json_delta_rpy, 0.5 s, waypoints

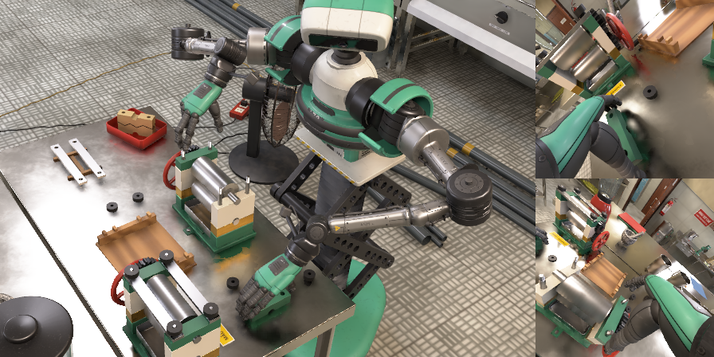R 438 -72 228, 0 4 -100, 99 13 1, 96, tips 15 -12 123, 24 106 124, 6 106 125, -10 40 68, -21 38 62. L 496 301 14, 0 0 -100, -99 12 0, 96, tips 15 22 118, 21 -115 118, 4 -116 120, -13 -116 116, -28 -112 97. Base. Camera 1174 1072 1183, -50 -60 -62, -80 60 7

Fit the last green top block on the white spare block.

{"right": {"position": {"x": 20.2, "y": -29.7, "z": -0.1}, "rotation": {"roll": -0.5, "pitch": -0.2, "yaw": -0.5}, "grip": 0.73, "thumb": {"thumb_x": 0.1, "thumb_y": 18.6, "thumb_z": 1.0}, "index": {"index_x": -0.1, "index_y": -17.8, "index_z": 0.9}, "middle": {"middle_x": 0.0, "middle_y": -16.5, "middle_z": 0.0}, "ring": {"ring_x": 0.1, "ring_y": 0.0, "ring_z": -1.7}, "little": {"little_x": -0.1, "little_y": 1.0, "little_z": -2.3}}, "left": {"position": {"x": -0.2, "y": -0.2, "z": 0.3}, "thumb": {"thumb_x": -0.1, "thumb_y": -14.1, "thumb_z": 6.3}, "index": {"index_x": 0.0, "index_y": 15.5, "index_z": 6.8}, "middle": {"middle_x": 0.0, "middle_y": 9.9, "middle_z": 4.4}, "ring": {"ring_x": 0.0, "ring_y": 15.0, "ring_z": 5.9}, "little": {"little_x": 0.0, "little_y": 12.9, "little_z": 8.5}}, "base": {"forward": 0.1, "left": -0.1, "turn_left": 0.0}}
